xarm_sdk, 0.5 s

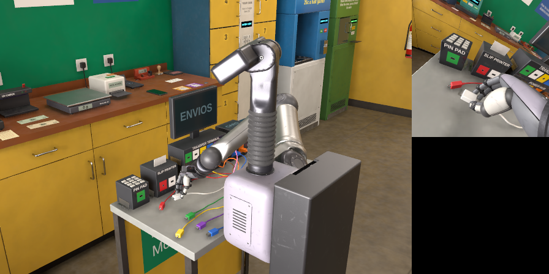R 475 -128 909, 12 32 -94, 93 -36 0, 11, tips 12 26 104, 20 51 106, 5 48 105, -8 35 48. Base. Camera -466 741 1617, 64 -68 -36, -73 -68 -1
arm.set_servo_cartesian([474.9, -127.5, 908.6, -179.8, -20.3, 68.7])
arm.set_gripper_position(113)
arm.move_thumb(12.4, 26.4, 104.3)
arm.move_index(20.4, 51.1, 105.8)
arm.move_middle(4.6, 48.3, 105.1)
arm.move_ring(-8.2, 34.7, 47.6)
base.move(0.0, 0.0, 0.0)

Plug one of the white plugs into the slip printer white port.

arm.set_servo_cartesian([468.8, -155.0, 927.1, -180.6, -19.8, 46.3])
arm.set_gripper_position(0)
arm.move_thumb(13.7, 39.0, 100.9)
arm.move_index(18.9, 42.6, 102.9)
arm.move_middle(4.4, 43.5, 102.6)
arm.move_ring(-8.2, 35.9, 47.3)
base.move(0.0, -0.2, 0.0)
